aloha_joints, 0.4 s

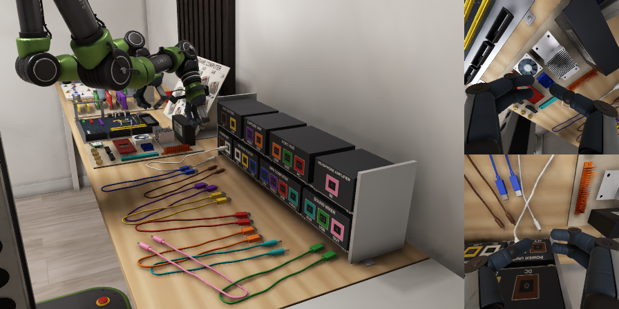R joints -39 20 75 -36 -110 -59, 508 37 897, 12 4 -99, -4 100 4, 26, tips 0 -22 130, 12 21 131, -12 21 131. L joints 22 -9 112 39 -91 114, 417 281 912, -4 -3 -100, 63 -77 0, 21, tips 0 20 130, 12 -18 131, -12 -18 131. Torso joints 729. Base. Camera 48 -1191 1305, 40 85 -36, 91 -43 0
[0.385, -0.150, 1.952, 0.676, -1.596, 1.983, 0.17, 0.000, 0.020, 0.130, 0.012, -0.018, 0.131, -0.012, -0.018, 0.131, -0.675, 0.351, 1.302, -0.628, -1.927, -1.036, 0.20, 0.000, -0.022, 0.130, 0.012, 0.021, 0.131, -0.012, 0.021, 0.131, 0.729, 0.000, 0.000, 0.000]

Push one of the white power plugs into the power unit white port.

[0.386, -0.150, 1.959, 0.676, -1.602, 1.987, 0.17, 0.000, 0.020, 0.130, 0.012, -0.018, 0.131, -0.012, -0.018, 0.131, -0.674, 0.350, 1.309, -0.629, -1.930, -1.041, 0.20, 0.000, -0.022, 0.130, 0.012, 0.021, 0.131, -0.012, 0.021, 0.131, 0.696, 0.000, 0.000, 0.000]
